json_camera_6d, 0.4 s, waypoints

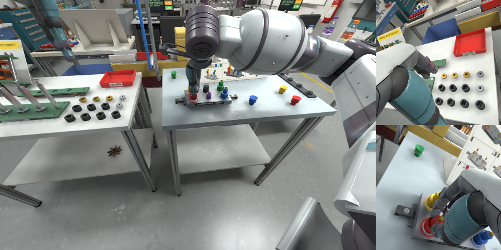R 24 -144 570, -1 71 71, 12 -70 70, 7, tips 20 44 152, 33 73 154, 9 71 152. L -333 -209 371, 0 71 71, 62 55 -55, 119, tips 22 14 152, 30 -130 154, 6 -130 154. Base. Camera 379, 0 -71 -71
{"right": {"position": [0.024, -0.144, 0.570], "rotation": [-0.993, -0.094, 0.077, 0.121, -0.703, 0.701], "gripper": 0.007, "thumb": [0.020, 0.044, 0.152], "index": [0.033, 0.073, 0.154], "middle": [0.009, 0.071, 0.152]}, "left": {"position": [-0.333, -0.209, 0.371], "rotation": [0.783, -0.439, 0.441, 0.622, 0.553, -0.554], "gripper": 0.119, "thumb": [0.022, 0.014, 0.152], "index": [0.030, -0.130, 0.154], "middle": [0.006, -0.130, 0.154]}, "base": [0.000, 0.000, 0.000]}

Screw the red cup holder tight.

{"right": {"position": [0.023, -0.145, 0.570], "rotation": [-0.988, -0.108, 0.107, 0.152, -0.701, 0.697], "gripper": 0.000, "thumb": [0.024, 0.062, 0.146], "index": [0.032, 0.063, 0.151], "middle": [0.009, 0.066, 0.150]}, "left": {"position": [-0.332, -0.209, 0.371], "rotation": [0.784, -0.439, 0.440, 0.621, 0.554, -0.554], "gripper": 0.119, "thumb": [0.022, 0.014, 0.152], "index": [0.030, -0.130, 0.154], "middle": [0.006, -0.130, 0.154]}, "base": [0.000, 0.000, 0.000]}
